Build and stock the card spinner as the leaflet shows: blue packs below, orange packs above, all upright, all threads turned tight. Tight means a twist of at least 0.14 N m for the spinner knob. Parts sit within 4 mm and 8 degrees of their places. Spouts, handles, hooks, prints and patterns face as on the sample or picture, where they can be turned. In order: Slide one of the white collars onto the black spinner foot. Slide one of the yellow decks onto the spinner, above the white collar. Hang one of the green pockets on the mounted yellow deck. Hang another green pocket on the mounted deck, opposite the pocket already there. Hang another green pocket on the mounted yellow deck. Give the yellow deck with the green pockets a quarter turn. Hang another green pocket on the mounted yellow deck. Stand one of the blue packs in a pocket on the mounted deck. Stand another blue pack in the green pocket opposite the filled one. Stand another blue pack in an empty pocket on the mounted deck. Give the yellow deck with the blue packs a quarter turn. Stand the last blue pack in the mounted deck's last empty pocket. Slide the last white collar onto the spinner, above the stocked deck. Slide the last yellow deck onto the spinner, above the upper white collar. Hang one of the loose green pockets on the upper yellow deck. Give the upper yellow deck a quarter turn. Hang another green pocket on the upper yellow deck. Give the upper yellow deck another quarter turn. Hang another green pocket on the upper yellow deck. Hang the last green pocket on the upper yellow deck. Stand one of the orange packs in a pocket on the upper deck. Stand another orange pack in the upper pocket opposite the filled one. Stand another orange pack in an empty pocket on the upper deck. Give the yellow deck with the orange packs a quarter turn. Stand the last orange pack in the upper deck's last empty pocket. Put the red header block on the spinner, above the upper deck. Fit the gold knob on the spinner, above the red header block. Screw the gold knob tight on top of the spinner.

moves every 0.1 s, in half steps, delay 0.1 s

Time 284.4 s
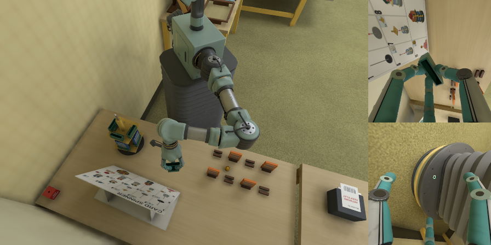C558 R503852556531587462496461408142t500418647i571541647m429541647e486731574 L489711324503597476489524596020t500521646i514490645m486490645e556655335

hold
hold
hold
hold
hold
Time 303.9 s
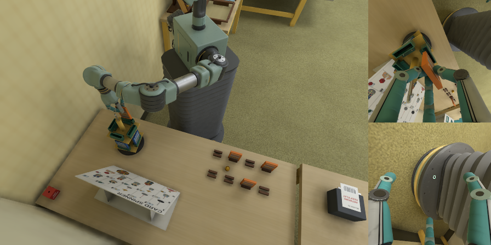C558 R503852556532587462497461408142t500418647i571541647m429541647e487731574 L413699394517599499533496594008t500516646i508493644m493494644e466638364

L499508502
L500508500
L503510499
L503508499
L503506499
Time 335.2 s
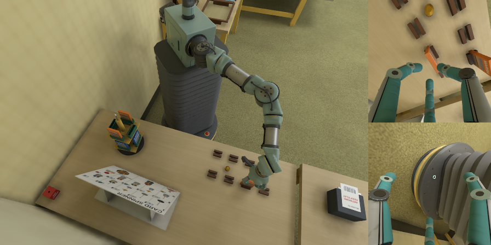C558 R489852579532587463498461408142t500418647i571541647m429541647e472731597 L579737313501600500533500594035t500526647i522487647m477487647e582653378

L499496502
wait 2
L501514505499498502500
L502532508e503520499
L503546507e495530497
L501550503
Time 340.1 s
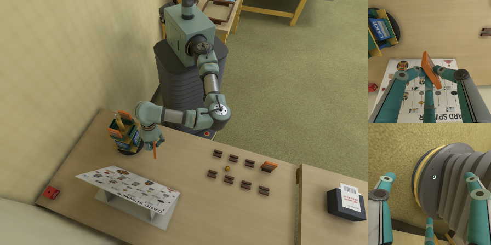C558 R489852579532587463498461408142t500418647i571541647m429541647e473731596 L454703351499599488600502506009t500516646i509494644m491493644e524657355

L399462603494550494500
L401466599494544494500
L410472588496536495500
L417478576497526498500
L431484561498518499500
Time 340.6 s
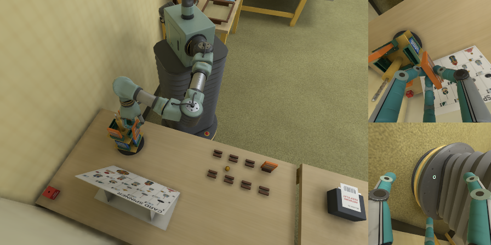C558 R489852579532587463498461408142t500418647i571541647m429541647e473731596 L432696372498599484596497473009t500516646i509494644m491493644e498653358

L445488549500512500500
L468502530500508500500
L487514513
L498514503
hold
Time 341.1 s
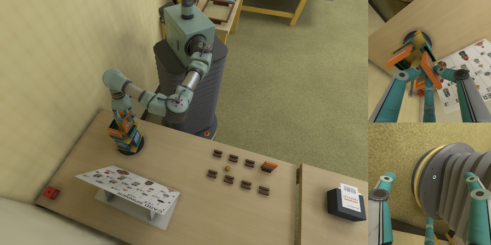C558 R489852579532587463498461408142t500418647i571541647m429541647e473731596 L424697378498599484595497468009t500516646i509494644m491493644e489653361

hold
L503498499i500504499m500505500
hold
Lt500494497i497503498m503503498
hold
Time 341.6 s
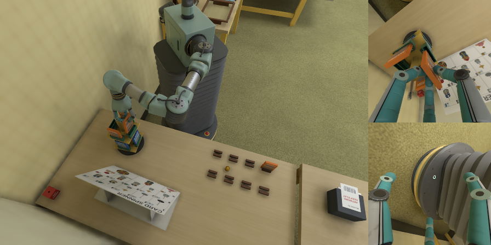C558 R489852579532587463498461408142t500418647i571541647m429541647e473731596 L424698378498599484595497468009t500516646i509494644m491494644e489653361

hold
L504498500
hold
hold
hold
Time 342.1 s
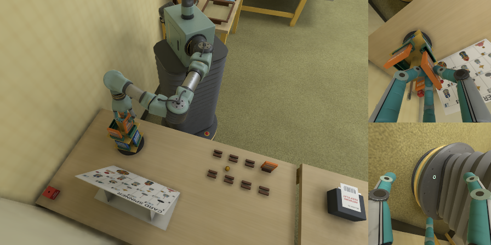C558 R489852579532587463498461408142t500418647i571541647m429541647e473731596 L424698378498599484595497468009t500516646i508493644m492493644e489653361

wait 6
L503500502498500499500
L504502505
L506506506498500496500
L508508507
L506508506
L504508505
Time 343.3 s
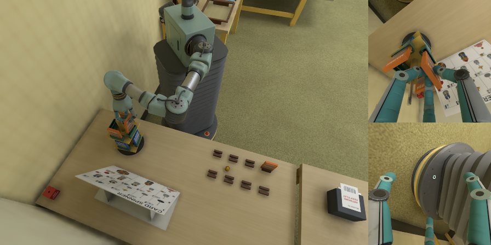C558 R489852579532587463498461408142t500418647i571541647m429541647e473731596 L425700379499599483595495468009t500516646i508493644m492493644e488654361

L503508502m501504499
L502510501
L502508501
L502506501
L503504502500498500500
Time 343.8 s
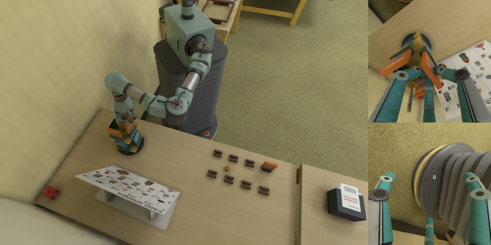C558 R489852579532587463498461408142t500418647i571541647m429541647e473731596 L425702379499599483595495468009t500516646i508493644m492493644e488655361

L503506502500496500500m502503499
L503508499503496499500
L499508497505498499500
L499508495507500497500
L500508493507502497500
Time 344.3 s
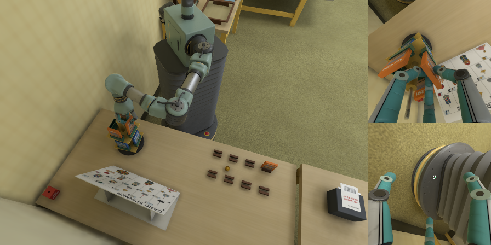C558 R489852579532587463498461408142t500418647i571541647m429541647e473731596 L425704379500599485595495470009t500516646i508493644m492493644e488657361

L501510494508502498500
L500510496508502498500
L500510496508502498500
L499508495508502498500
L499510495508502498500
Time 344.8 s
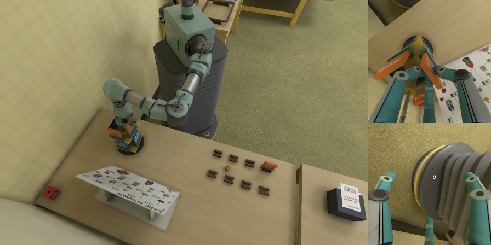C558 R489852579532587463498461408142t500418647i571541647m429541647e473731596 L425707378503600492594495468009t500516646i508493644m492493644e489659361

L499510495508500498500
L500510496507500497500
hold
hold
hold
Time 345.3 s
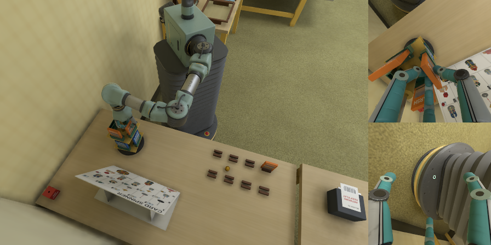C558 R489852579532587463498461408142t500418647i571541647m429541647e473731596 L424709377504600496594495467009t500516646i508493644m492493644e489660361

L500498496500514500500
L497496489500526500500
L494496483500540500500
L492496481500546500500t500494498i499504499m503504498
L488496481500552500500
L486496480500556500500
